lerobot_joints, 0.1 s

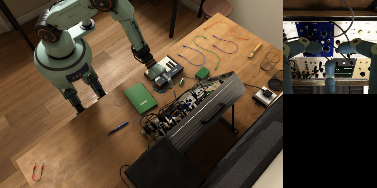R joints -40 45 115 48 -52 -76, 525 285 139, 86 0 -50, 25 87 43, 32, tips 0 -24 133, 21 12 133, -21 12 133. Torso joints 292. Base. Camera 880 -187 1099, -39 31 -87, 66 75 -3
{"j1.pos": -40.0, "j2.pos": 44.7, "j3.pos": 115.5, "j4.pos": 48.3, "j5.pos": -52.1, "j6.pos": -76.2, "grip.pos": 23, "thumb_x.pos": 0.0, "thumb_y.pos": -24.0, "thumb_z.pos": 132.9, "index_x.pos": 20.8, "index_y.pos": 12.3, "index_z.pos": 133.2, "middle_x.pos": -21.0, "middle_y.pos": 12.1, "middle_z.pos": 132.5, "t1.pos": 291.7, "forward.pos": 0.0, "left.pos": 0.0, "turn_left.pos": 0.0}

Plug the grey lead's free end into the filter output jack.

{"j1.pos": -40.0, "j2.pos": 44.7, "j3.pos": 115.5, "j4.pos": 48.3, "j5.pos": -52.1, "j6.pos": -76.2, "grip.pos": 36, "thumb_x.pos": 0.0, "thumb_y.pos": -41.0, "thumb_z.pos": 142.9, "index_x.pos": 35.8, "index_y.pos": 20.8, "index_z.pos": 143.2, "middle_x.pos": -36.0, "middle_y.pos": 20.6, "middle_z.pos": 143.5, "t1.pos": 291.7, "forward.pos": 0.2, "left.pos": 0.0, "turn_left.pos": 0.0}
